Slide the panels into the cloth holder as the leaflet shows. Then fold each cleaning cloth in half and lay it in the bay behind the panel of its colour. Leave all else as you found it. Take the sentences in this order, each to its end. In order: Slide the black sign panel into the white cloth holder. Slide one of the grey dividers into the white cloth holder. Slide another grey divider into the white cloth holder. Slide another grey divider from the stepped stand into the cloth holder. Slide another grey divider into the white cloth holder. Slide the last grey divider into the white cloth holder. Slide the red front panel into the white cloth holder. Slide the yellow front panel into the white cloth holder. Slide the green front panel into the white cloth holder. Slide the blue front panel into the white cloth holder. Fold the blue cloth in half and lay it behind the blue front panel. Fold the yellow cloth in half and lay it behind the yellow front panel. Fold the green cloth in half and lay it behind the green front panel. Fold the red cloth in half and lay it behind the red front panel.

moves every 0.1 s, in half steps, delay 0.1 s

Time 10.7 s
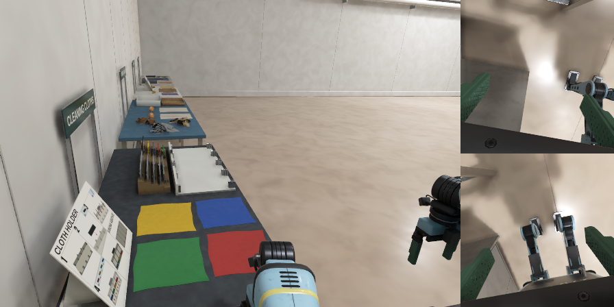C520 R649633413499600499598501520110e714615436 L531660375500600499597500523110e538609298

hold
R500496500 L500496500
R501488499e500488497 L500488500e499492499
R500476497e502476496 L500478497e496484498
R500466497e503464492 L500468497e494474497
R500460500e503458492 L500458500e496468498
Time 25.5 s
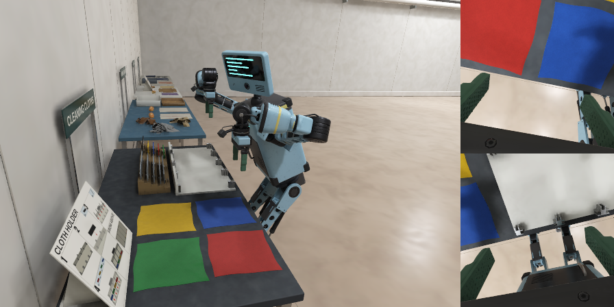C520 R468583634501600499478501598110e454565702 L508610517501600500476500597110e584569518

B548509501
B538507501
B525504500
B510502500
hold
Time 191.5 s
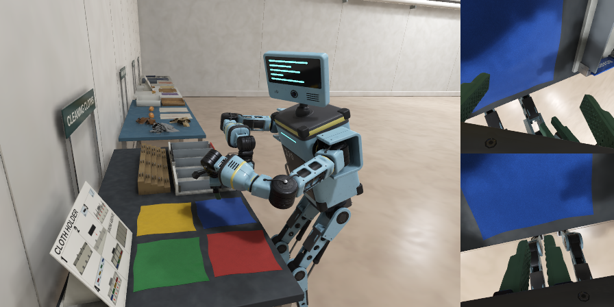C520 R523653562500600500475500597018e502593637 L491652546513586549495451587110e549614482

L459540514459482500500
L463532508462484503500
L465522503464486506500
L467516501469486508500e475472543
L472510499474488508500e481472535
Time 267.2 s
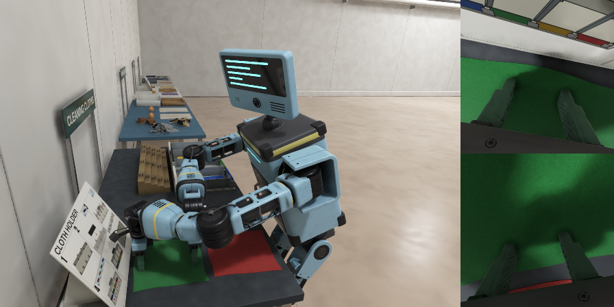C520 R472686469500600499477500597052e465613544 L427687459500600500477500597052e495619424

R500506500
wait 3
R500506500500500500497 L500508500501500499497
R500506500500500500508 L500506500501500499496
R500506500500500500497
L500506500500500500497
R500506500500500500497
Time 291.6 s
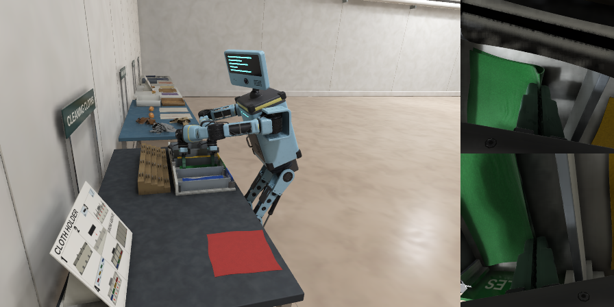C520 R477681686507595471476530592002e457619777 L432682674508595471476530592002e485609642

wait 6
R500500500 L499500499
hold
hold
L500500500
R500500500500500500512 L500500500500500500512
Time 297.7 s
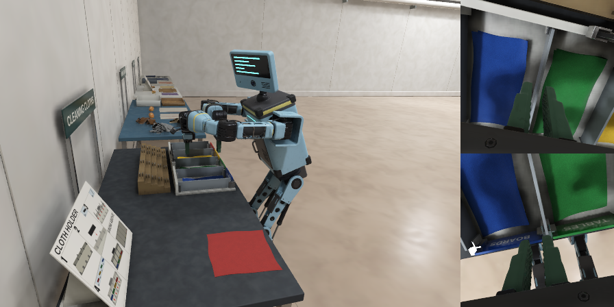C520 R489643648500600499475501597014e466591724 L444644636500600500476500597014e501592586

B498532500
B498533501
B497534501
B497535500
B497536500
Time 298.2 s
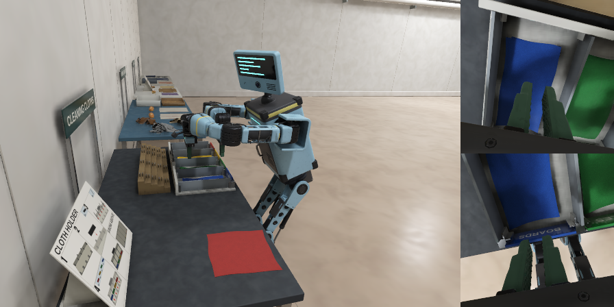C520 R495643630500600499475501597014e472591706 L450644618500600500476500597014e507592568

B497537500
B497538500
B498539500
B497539501
B497539501
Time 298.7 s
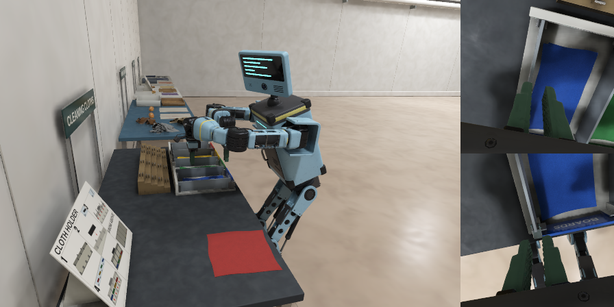C520 R501643612500600499475501597014e478591686 L456644600500600500476500597014e514592548

B497539500
R500500500 B497540500
B497540500
B497541501
B497541501
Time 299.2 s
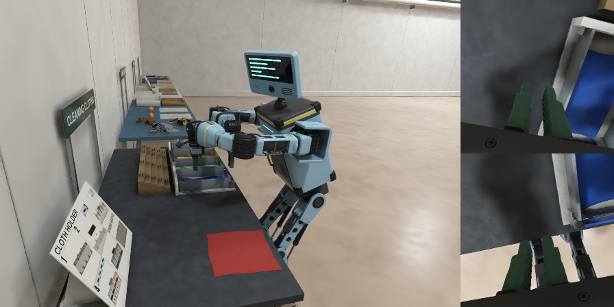C520 R508643591500600499475501597014e485591664 L463644578500600500475500597014e521592527

B497540500
B497540500
B497540500
B497540500
B497539500
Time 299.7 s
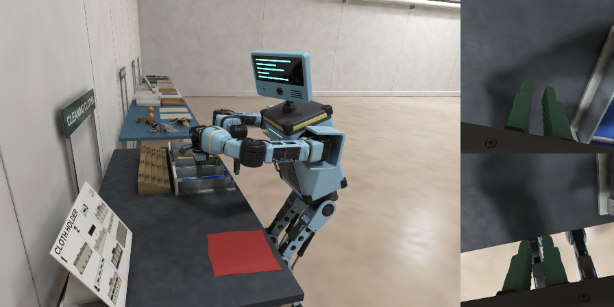C520 R515643569500600499475501597014e492591643 L470644557500600500475500597014e528592506

B497538501
B497538501
B497537500
B498536500
B498536500
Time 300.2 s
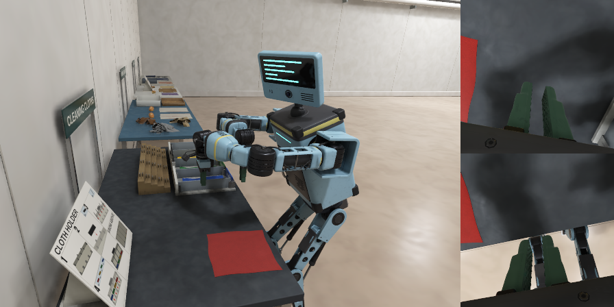C520 R522643550500600499475501597014e498591623 L477644537500600500475500597014e534592486

B497535501
B497534501
B498532500
B498531500
B498530500
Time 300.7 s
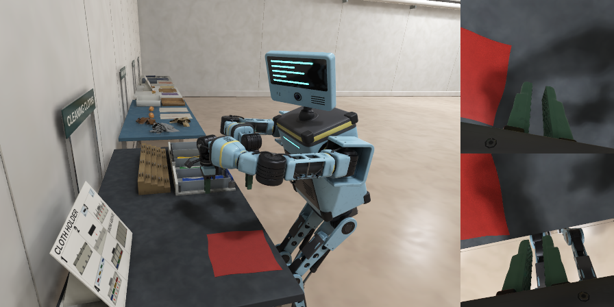C520 R527643532500600499475501597014e504591606 L483644520500600500475500597014e540592468

B498529500
B498527500
B498525500
B498524500
B498523500
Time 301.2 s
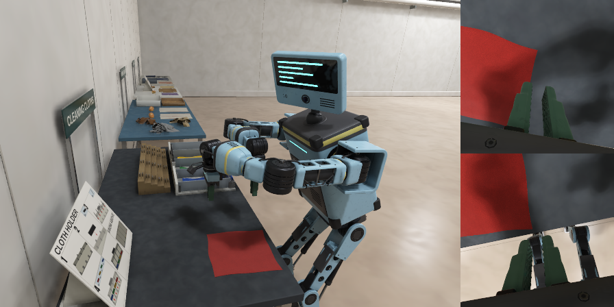C520 R532643518500600499475501597014e509591592 L487644506500600500475500597014e545592454

B498521501
B499519501
B499518500
B499516500
B499514500
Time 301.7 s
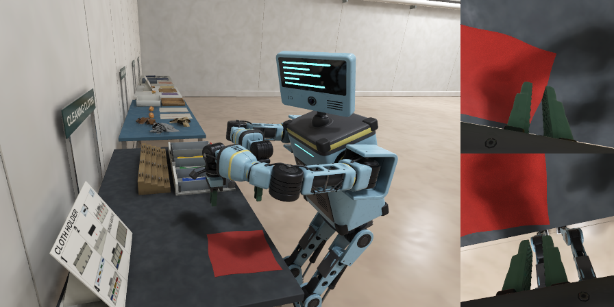C520 R535643508500600499474501597014e512591582 L490644496500600500475500597014e548592444

B499512500
B499510500
B499508500
B499506500
B500504500
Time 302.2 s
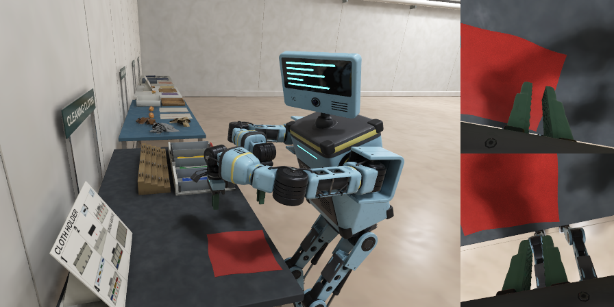C520 R537643503500600499474501597014e514591577 L492644491500600500475500597014e550592440

B500503500
hold
hold
hold
R502508496500500500538 L500508497500500500538
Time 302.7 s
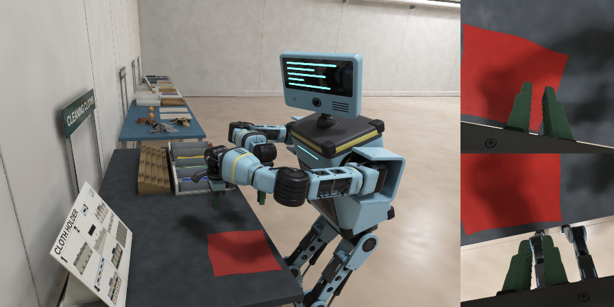C520 R537643502500600499474501597014e514591576 L492644490500600500475500597014e550592439

R502518490500502500500 L502518493500502500500
R503534480 L503534483
R505546473500504500500 L505548479500504500500
R506552469500506500500 L505556476
R506556469 L505556476500504500500
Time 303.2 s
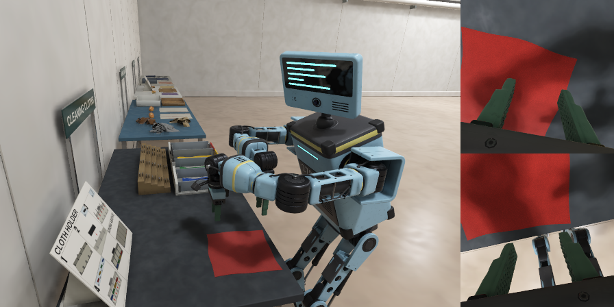C520 R538653497500600500477500597052e515596571 L493654486500600500477500597052e552598435

R506556469499504501500 L505558476500504500500
R506556469499504501500 L505558476500504500500
R506556469500504500500 L505556476500504500500e507522487
R506558472500504500500 L505558479500504500500e507520490
R505560476499504501500 L503560483500504500500
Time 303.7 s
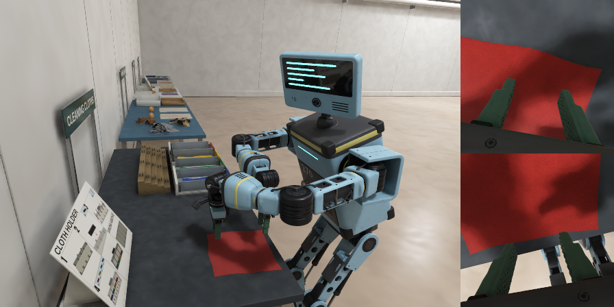C520 R540668488500600500481500598052e519605562 L495670480501600500481500598052e554605432

R503560483 L502562490
R503562492500502500500 L500560494
R500556497 L500554500
R500542500 L500542500499500501500
R500526500 L500526500
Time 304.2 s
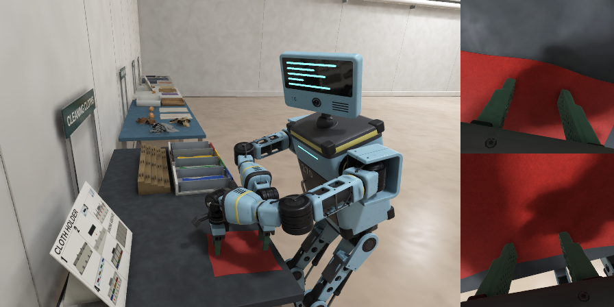C520 R540684486500600500483500599052e522613559 L495686478500600500482500598052e555613433

R500512500 L501512499
R500504500
L500500500
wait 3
R500500500 L500502500
R500504500 L500504500
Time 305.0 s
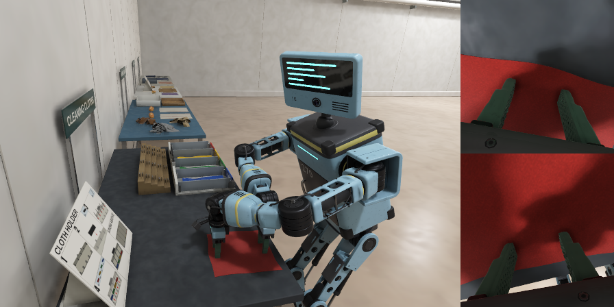C520 R540685486500600500483500598052e522614559 L495687478500600500482500598052e555614433

R500506500 L500506500
R500506500 L500508500
R500506500 L500508500
R500508500 L500510500
L500508500
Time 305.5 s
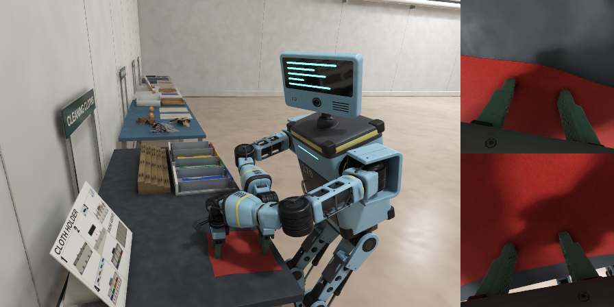C520 R540686486500600500483500598052e522615559 L495687478500600500482500598052e555614433

hold
R500506500
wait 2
R500506500500500500497 L500508500500500500497
hold
L500506500
R500506500500500500497 L500506500501500499497
hold
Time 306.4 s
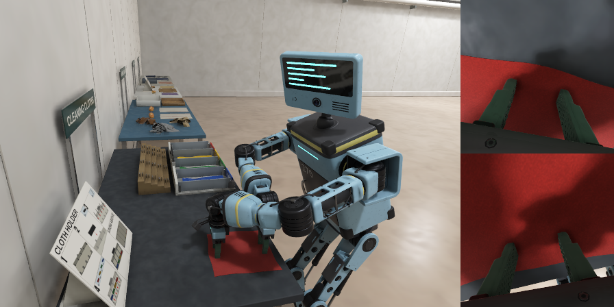C520 R540686486500600500483500598048e522615559 L495687478500600500482500598047e555614433

R500506500500500500497 L501508499500500500497
hold
R500506500500500500497 L500508500500500500497
hold
R500506500500500500497 L500506500500500497497
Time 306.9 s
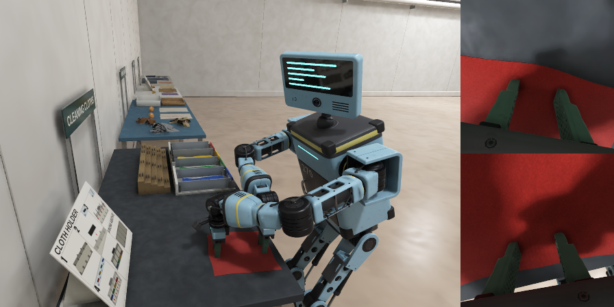C520 R540686486500600499483500598043e522615559 L495687478500600500482500598042e555614433

hold
R500506500500500500497 L501508499500500500497
hold
R500506500500500500497 L501508499500500500497
hold
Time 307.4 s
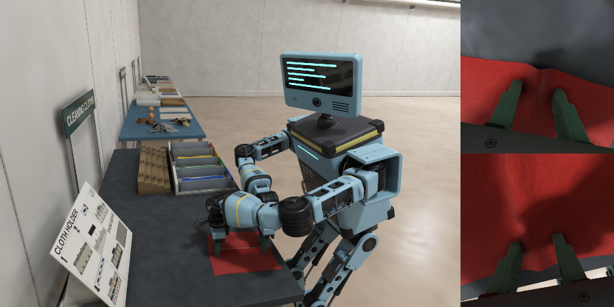C520 R540686486500600499483500598035e522615559 L495687478500600500482500598035e555614433

R500506500500500500497 L501508499500500500497
hold
R500506500500500500497 L500508500500500497497
hold
R500506500500500500497 L500508500500500500497
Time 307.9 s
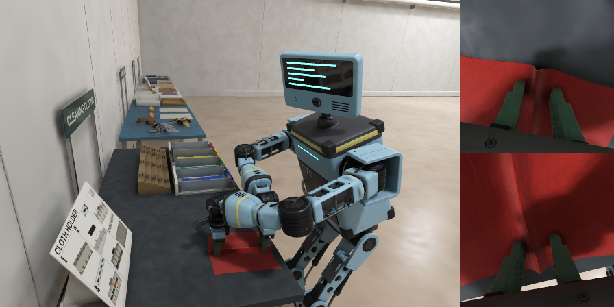C520 R540686486500600499483500598031e522615559 L495687478500600500482500598030e555614434

hold
R500506500500500500497 L501508499500500500497
hold
R500506500500500500497 L501508499500500500497
hold
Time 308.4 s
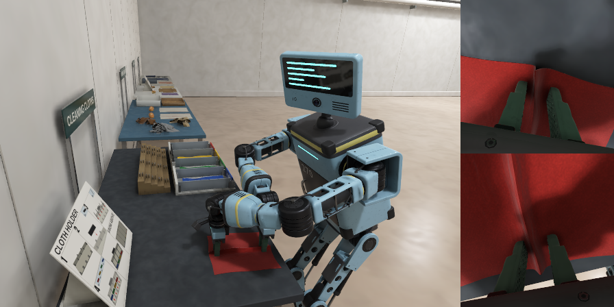C520 R540686486500600499483501598023e522615559 L495687478500600500483500598023e555614433

R500506500500500500497 L501508499500500497497
hold
R500508500500500500497 L500508500500500500497
hold
R500506500500500500497 L501508499500500500497
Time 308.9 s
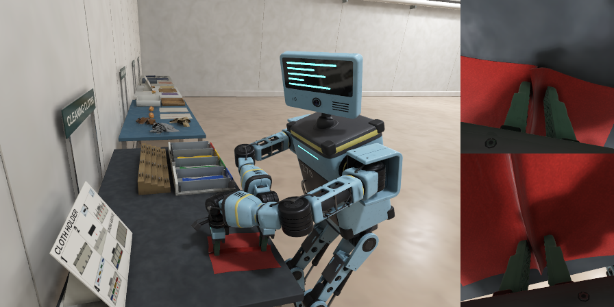C520 R540686486499600499483500598019e522615559 L495687478500600500483500598018e555614433

hold
R500506500500500500497 L501508499500500500497
hold
R500506500500500500497 L500508500500500497497
hold
